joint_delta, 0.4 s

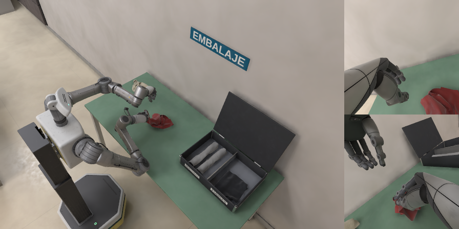R joints 35 25 -58 121 -20 -93 141, 625 -40 156, 69 53 -50, 61 -80 0, 0, tips 18 48 134, 30 54 136, 6 53 136, -11 51 132. L joints 83 18 -63 92 37 -115 101, 697 -53 277, 16 7 -98, -88 -45 -17, 31, tips 15 -27 134, 24 -74 136, 6 -74 136, -11 -75 131. Torso joints 692. Base. Camera -152 -1105 1603, 47 47 -75, 72 -69 2

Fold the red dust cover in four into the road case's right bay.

R499500499499499502501500t503527487i491484493m500490494r500500500 L439651510621533669534519t499510500i500490500m500490500r500490500 T501 B500500500
